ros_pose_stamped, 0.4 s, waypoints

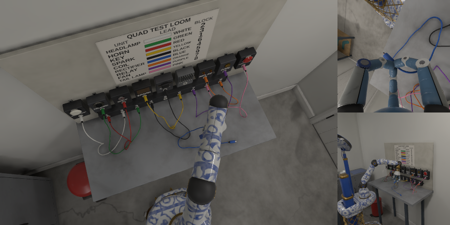R 419 -261 157, -33 1 -95, 94 -5 -33, 0, tips 0 -6 131, 8 3 134, -8 3 134. Base. Camera 260 15 1225, 30 -10 -95, -30 -95 0
pose: {position: {x: 0.4190, y: -0.2606, z: 0.1573}, orientation: {x: -0.716, y: -0.678, z: 0.116, w: 0.118}}
gripper: {position: 0.0000}
thumb: {thumb_x: 0.0000, thumb_y: -0.0063, thumb_z: 0.1308}
index: {index_x: 0.0082, index_y: 0.0033, index_z: 0.1343}
middle: {middle_x: -0.0081, middle_y: 0.0033, middle_z: 0.1342}
base: {forward: 0.0000, left: 0.0000, turn_left: 0.000}

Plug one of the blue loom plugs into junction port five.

pose: {position: {x: 0.4227, y: -0.2374, z: 0.1569}, orientation: {x: -0.830, y: -0.537, z: 0.084, w: 0.126}}
gripper: {position: 0.0153}
thumb: {thumb_x: 0.0000, thumb_y: 0.0084, thumb_z: 0.1193}
index: {index_x: -0.0167, index_y: -0.0098, index_z: 0.1086}
middle: {middle_x: 0.0168, middle_y: -0.0099, middle_z: 0.1086}
